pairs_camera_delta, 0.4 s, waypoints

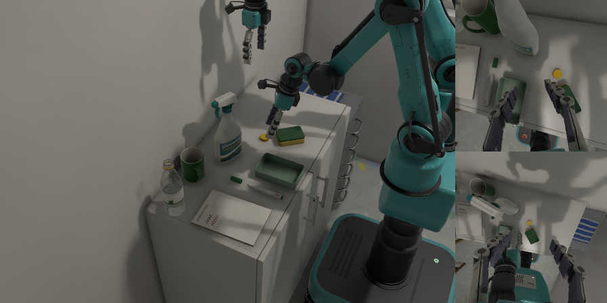R 86 -317 1566, 3 71 70, 47 -63 62, 84. L 143 -82 1639, -27 69 67, 8 -68 73, 59. Camera 2029, -3 -71 -70

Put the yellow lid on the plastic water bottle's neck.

R: position x=+0 y=-1 z=+1 rotation rx=+0.0 ry=+0.0 rz=-0.1 grip=-3 | L: position x=-3 y=-23 z=+101 rotation rx=+1.7 ry=-7.7 rz=-1.0 grip=-5
